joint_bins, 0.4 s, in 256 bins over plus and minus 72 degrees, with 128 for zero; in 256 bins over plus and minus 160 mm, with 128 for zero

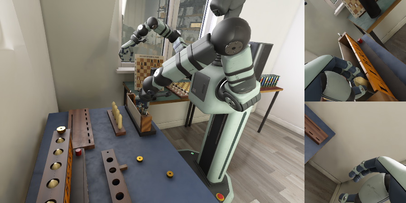R joints 168 55 39 102 70 -19 -50, 474 -350 290, -1 0 -100, 100 1 -1, 33, tips 13 16 105, 20 62 106, 6 62 105, -8 33 56. L joints 140 21 30 118 -4 -19 -64, 417 27 108, -8 -5 -100, -25 97 -3, 10, tips 13 -29 104, 21 -53 106, 4 -51 105, -8 -35 48. Torso joints 505. Base. Camera 562 669 463, -25 -88 -41, -97 23 10

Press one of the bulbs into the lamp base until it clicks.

129 128 128 129 128 128 128 105 128 128 128 128 128 128 128 128 128 128 128 128 129 128 128 128 128 128 128 0 126 141 133 129 119 131 129 123 130 128 127 127 129 128 128 128
